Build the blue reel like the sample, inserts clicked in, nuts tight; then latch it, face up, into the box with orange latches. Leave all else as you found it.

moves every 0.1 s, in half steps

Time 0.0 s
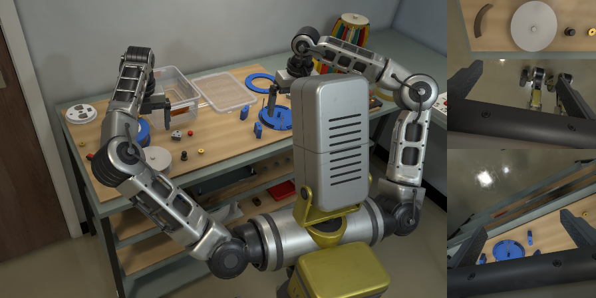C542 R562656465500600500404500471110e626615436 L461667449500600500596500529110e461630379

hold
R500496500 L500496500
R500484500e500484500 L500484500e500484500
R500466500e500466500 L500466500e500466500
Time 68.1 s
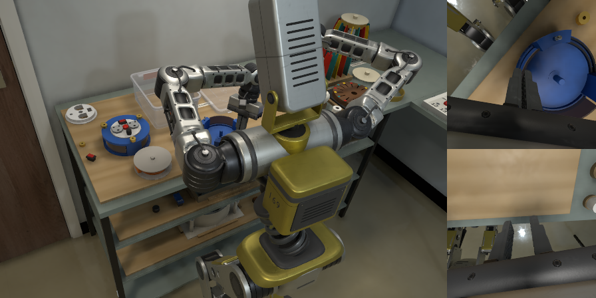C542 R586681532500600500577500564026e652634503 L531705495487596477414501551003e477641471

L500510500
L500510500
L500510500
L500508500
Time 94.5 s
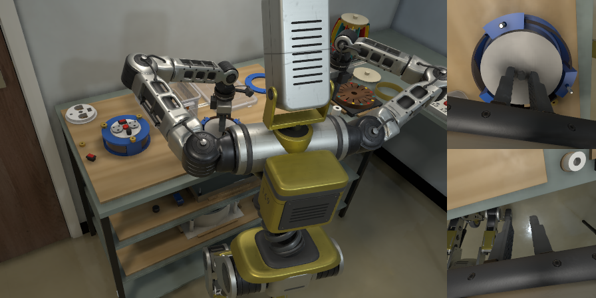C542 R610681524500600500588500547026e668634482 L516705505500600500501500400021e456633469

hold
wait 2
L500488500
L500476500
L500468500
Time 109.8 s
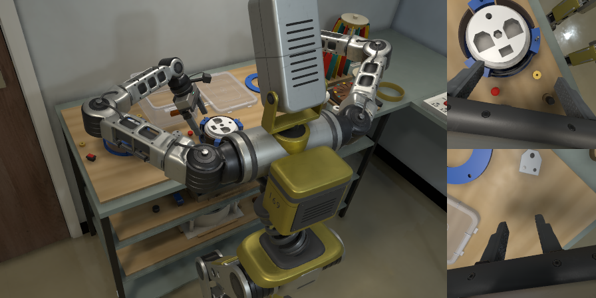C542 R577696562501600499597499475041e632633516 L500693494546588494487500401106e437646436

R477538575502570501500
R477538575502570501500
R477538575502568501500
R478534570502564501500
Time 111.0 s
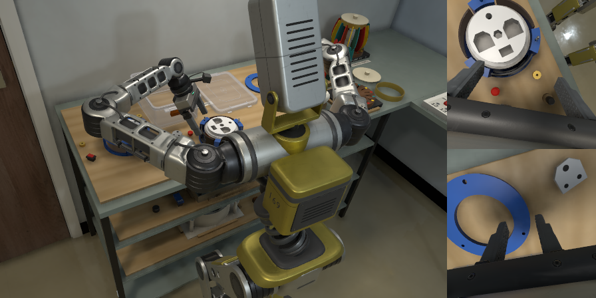C542 R570708586500600500550500413041e606642525 L500693494546588494487500401106e437646436

R500528503500498500500
R500534503
R500528500
R498518499
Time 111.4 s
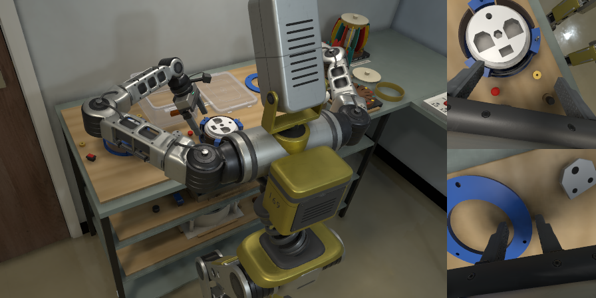C542 R570714586500600500550500414041e606646525 L500693494546588494487500401106e437646436

R500506500
hold
hold
hold
R500500500500500500460
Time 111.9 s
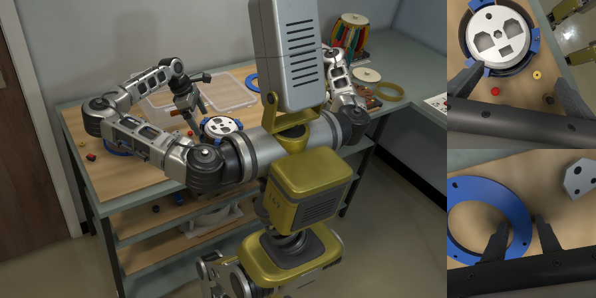C542 R570715586500600500550500414041e606646525 L500693494546588494487500401106e437646436

hold
hold
hold
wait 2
R500486500 L500486500
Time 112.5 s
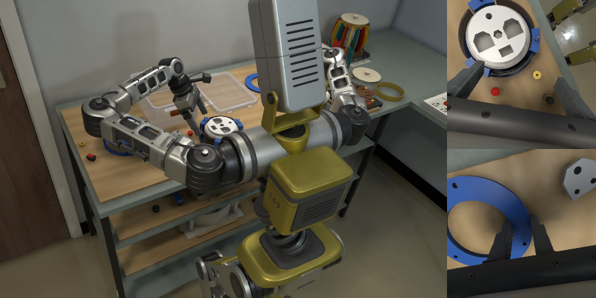C542 R570715586500600500550500414028e606646525 L500693494546588494487500401106e437646436

R497470497500498500500 L497472497
R487448481500484500500 L479454488501496506500
R475440464500468500500 L456448474498494512500
R463448444500450500500 L426462457496490520500
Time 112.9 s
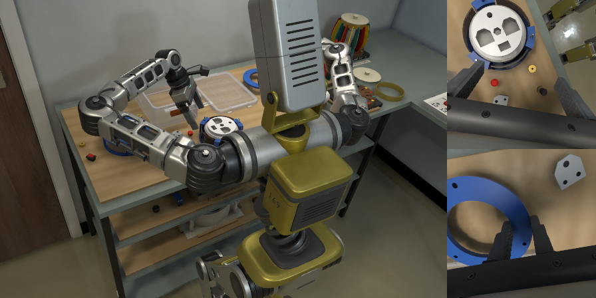C542 R567706583500600500560500420028e608640524 L495684491543590495489499401106e435642432

R452468429500438500500e522462489 L404484444497486526500e475478427
R447480423500432500500 L392496436499484530500e475484414
R447480423500432500500 L390498435499484530500e479492412
R449480424498432499500 L392496436499482530500e483502414
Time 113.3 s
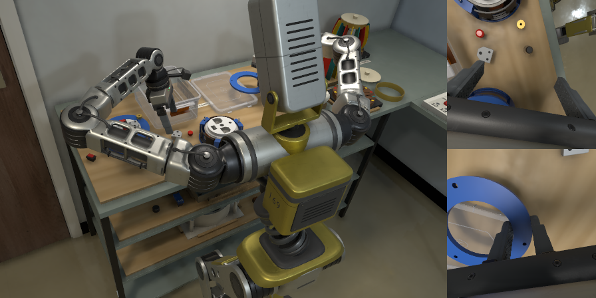C542 R557700567500600501591500458028e612633522 L473682478524597497501497400106e430639415

R449480424498432499500 L393496438500482528500e489506419
R447478423499432502500 L399496443501484527500e494508425
R447480423499432502500 L413496449501486524500
R449480424499432502500 L437498463500490518500
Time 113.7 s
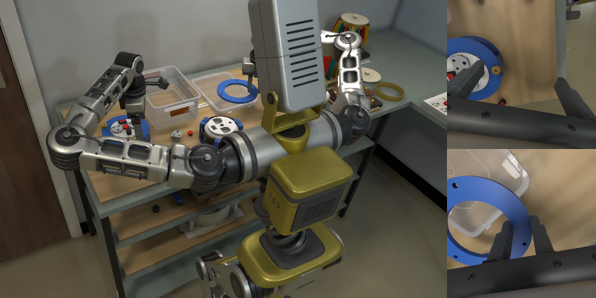C542 R546696550500600500600500507028e611630521 L452681466505600500514499401106e429641398

R447480425500432500500 L461498478501494511500
R449480424500432500500 L482498490501498506500
R447480423498432499500
R447480423497432500500
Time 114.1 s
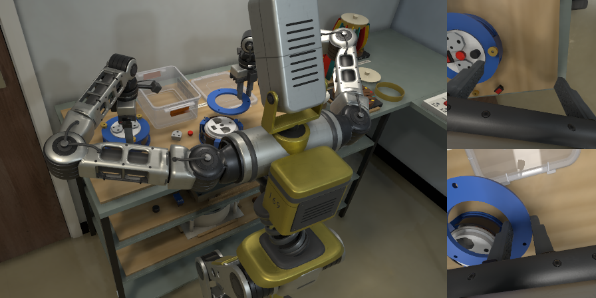C542 R534691534500600501583499556028e605627521 L447681463500600501516501401106e429642395

R449486427499434502500e460486495
R457508436500444500500
R466532451500456500500
R480540471499474502500
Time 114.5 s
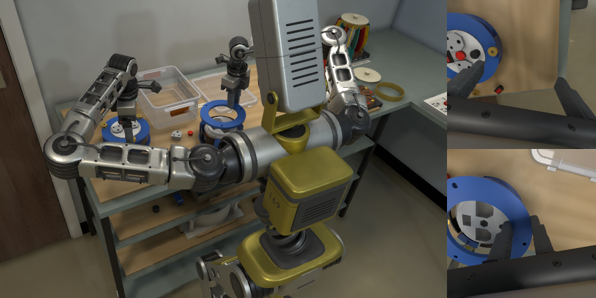C542 R525693520501600500553499585028e596627521 L447681463500600501516501401106e429642395

R493534489
R500520500
hold
hold
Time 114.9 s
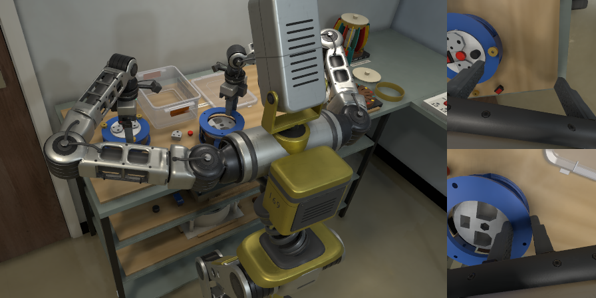C542 R524697519500600500549500587028e595629521 L447681463500600501516500401106e429642395

hold
R500502500
R500506500
R501510498
R500512500
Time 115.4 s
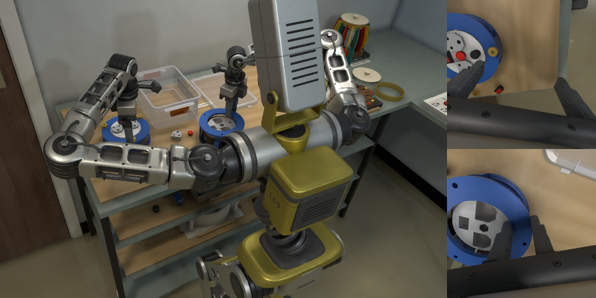C542 R524699519500600500550500587028e595630522 L447681463500600500516500401106e429642395

R502512501
R500512500
R500510500
hold
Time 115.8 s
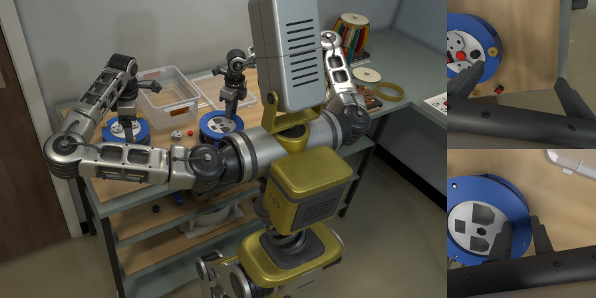C542 R524701519500600500550500587028e595631522 L447681463500600500516500401106e429642395

hold
hold
R500500500500500500510
R500500500500500500509
hold
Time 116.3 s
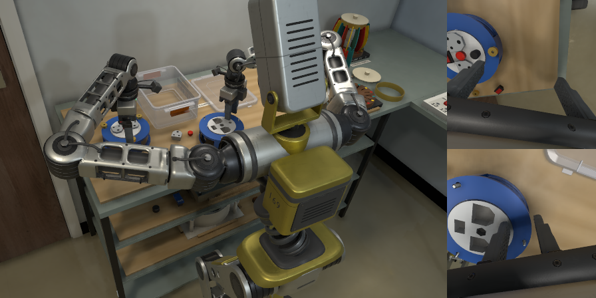C542 R524701519500600500550500587037e595631522 L447681463500600501516500401106e429642395

hold
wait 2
R500484500 L513508506500496500460
R504468501 L533518514500490500460
R528450507500506500500 L562532523500484500460
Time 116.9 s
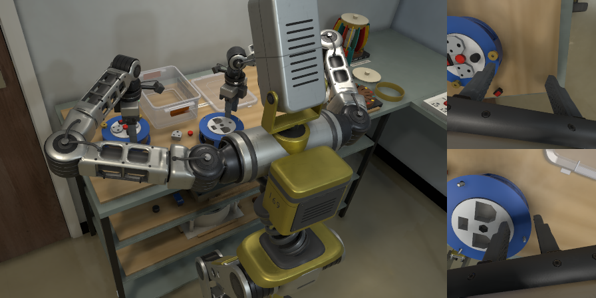C542 R525698519500600500550500587037e596630522 L450682464500600500519500402066e429642397

R557442513500514500500 L585542532500478500465
R590450520500520500500 L605550540500472500500e506486580
R613468523500524500500 L612556543500468500500e512486595
R623480527498528499500 L615556543500468500500e522492609
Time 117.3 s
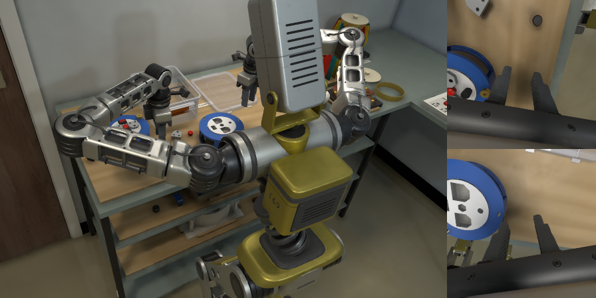C542 R542688523499600500561500579037e614626519 L471693472499600500538500408031e430640413

R623480527498528499500 L613556542501468498500e529500609
R623480527500528497500 L607554540500470497500e539508610
R623480527501528498500 L597548536500474497500e542506597
R615482527500526500500 L572536526501480498500e535510571
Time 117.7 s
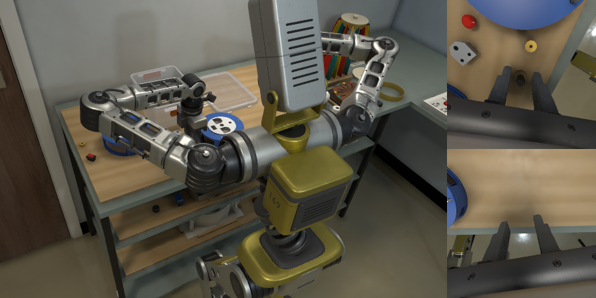C542 R568684528500600500576500565037e639630512 L494704481500600500557500418031e438640436

R602484524498522499500 L544522516500486500500e526508544
R574486517500516497500 L521510509
R546492510500510497500
R522496505
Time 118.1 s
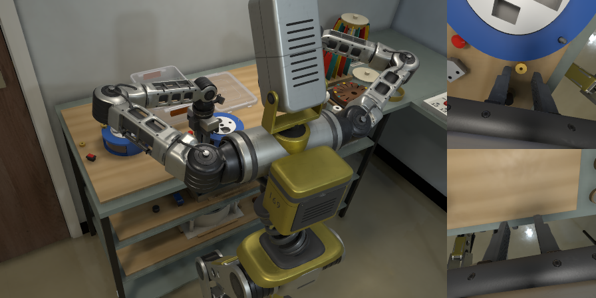C542 R585681532500600500584501555037e651635504 L500707483500600499562500421031e441641442

R506498502501502498500
R502500501
hold
L500500500500498500500
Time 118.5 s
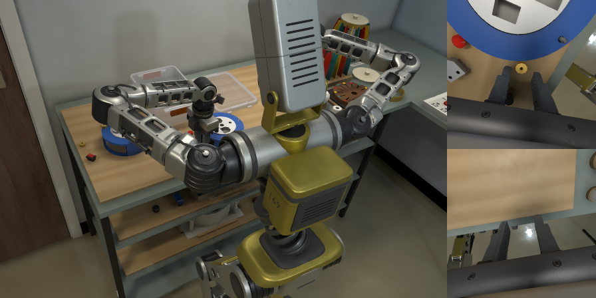C542 R586681532500600500584500554037e651636504 L500707483500600500562500421031e441641442

L500504500502490501500
L500510500502482501500
L498520499500470500500
L497528500500464500500
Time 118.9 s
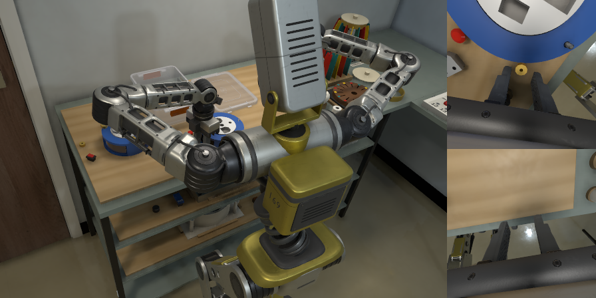C542 R586681532500600500584500554037e651636504 L500709483500600500572500430031e441642443

L499530502500474500500
L500526500
L501514498
hold
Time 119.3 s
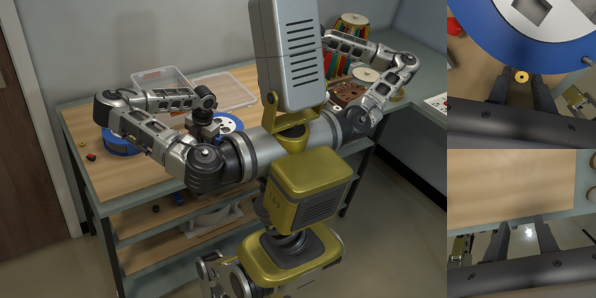C542 R586681532500600500584500554037e651636504 L500715483500600500579500439031e441645443

L500500500
hold
L500500500500500500469
hold
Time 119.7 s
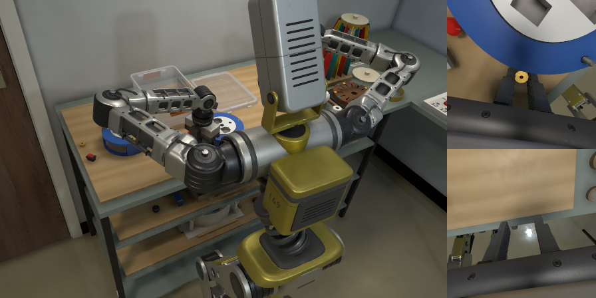C542 R586681532500600500584500554037e651636504 L500715483500600500579500439019e441645443

hold
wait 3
L500484500
L502462501
L510428503
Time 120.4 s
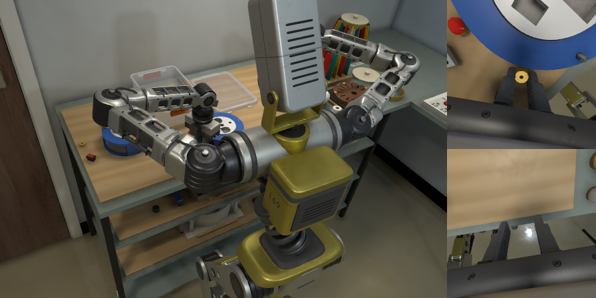C542 R586681532500600500584500554037e651636504 L500711483500600500579500439019e441643443

L523406506e515448507
L554414513e539444532
L578438518
L571466517
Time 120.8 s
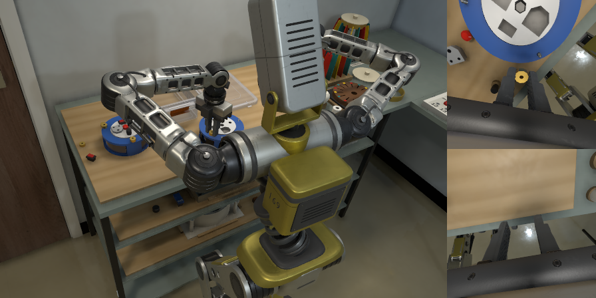C542 R586681532500600500584500554037e651636504 L510694485499600500579500439019e449633449

L548486511
L522498505
hold
hold
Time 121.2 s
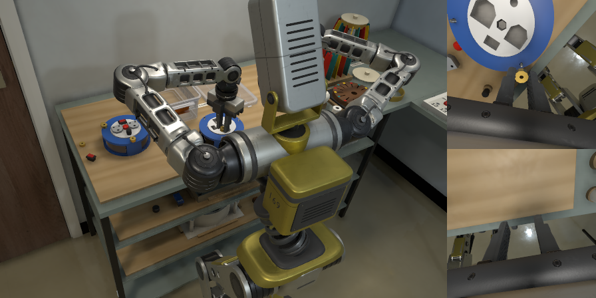C542 R586681532500600500584500554037e651636504 L517692487500600500579500439019e453632453

hold
L500510500
L500520500
L500524500
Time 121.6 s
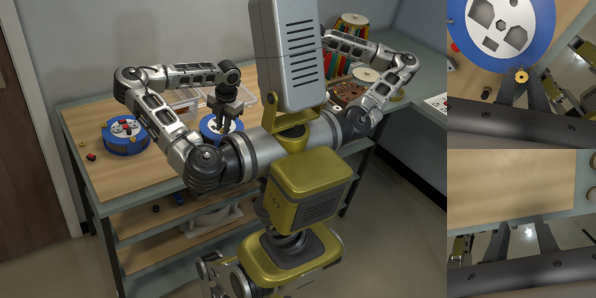C542 R586681532500600500584500554037e651636504 L517695487500600500579500439019e453633454

L501522498
L498514499
hold
L500500500
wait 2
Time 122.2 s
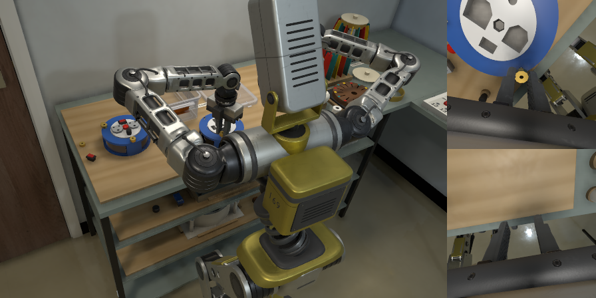C542 R586681532500600500584500554037e651636504 L517697487500600500579500439019e453635454

L500504500
L500508500500498500500
L500510500
L500510500
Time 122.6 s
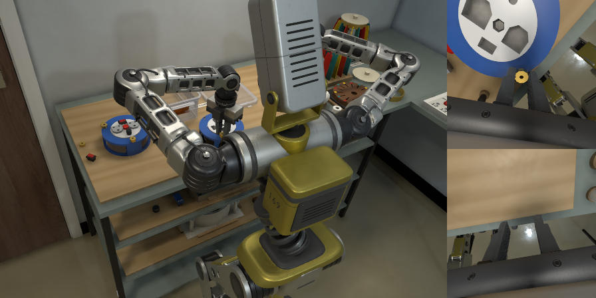C542 R586681532500600500584500554037e651636504 L516699487500600500580500440018e453635454

L500510500
L500510500
L500510500
L500510500
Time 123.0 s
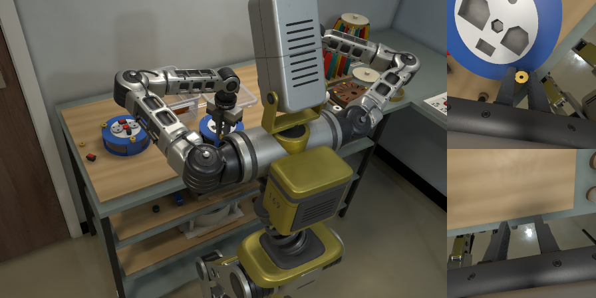C542 R586681532500600500584500554037e651636504 L517700487500600500580500440018e453636454

hold
L500500500
hold
hold
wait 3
